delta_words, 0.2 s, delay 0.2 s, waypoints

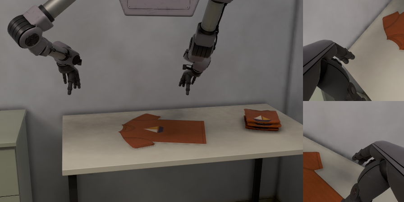R 182 527 2031, -20 97 10, -18 -14 97, 96, tips 15 -12 123, 26 105 124, 5 106 125, -16 106 122, -40 102 103. L -363 466 1771, 0 100 0, -11 0 -99, 96, tips 15 12 123, 26 -105 124, 5 -106 125, -16 -106 122, -40 -102 103. Base. Camera 730, 0 28 96, 100 -1 0

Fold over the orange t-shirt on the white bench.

R right 48 up 9 near 14 tipnear 6 cw 10 tipright 7t500500500 L right 0 B500500500
